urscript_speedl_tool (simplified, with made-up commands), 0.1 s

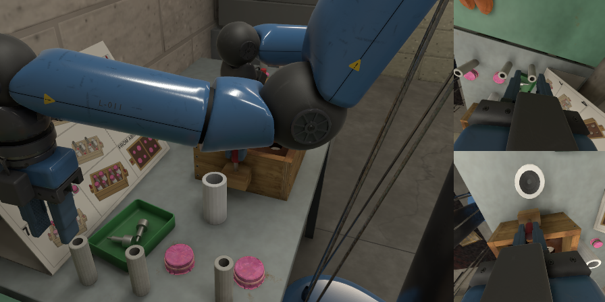R 20 435 652, 0 100 0, -93 0 36, 17. L -233 373 373, 0 100 0, -96 0 27, 35. Base. Camera 555, 0 55 83, 100 0 0

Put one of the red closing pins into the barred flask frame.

right: speedl(in_tool([0.001, 0.000, 0.061, 0.00, 0.00, 0.00]), a=5)
right: rq_move(255)
left: speedl(in_tool([0.000, 0.000, 0.000, 0.00, 0.00, 0.00]), a=5)
left: rq_move(160)
set_base([0.000, 0.000, 0.00])
